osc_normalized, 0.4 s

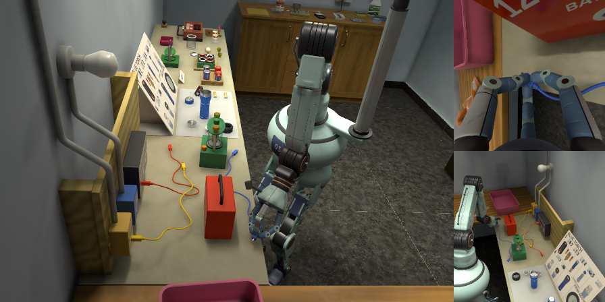R 503 212 43, 71 12 -69, -68 -12 -72, 6, tips 0 -8 142, 11 4 143, -13 3 144. Base. Camera 1160 603 874, -62 -52 -59, -69 72 10

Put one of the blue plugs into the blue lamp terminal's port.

[0.004, -0.002, 0.110, 0.007, -0.023, -0.037, 1.00, 0.000, 0.025, -0.014, -0.036, -0.021, -0.027, 0.045, -0.014, -0.037, 0.000, 0.000, 0.000]
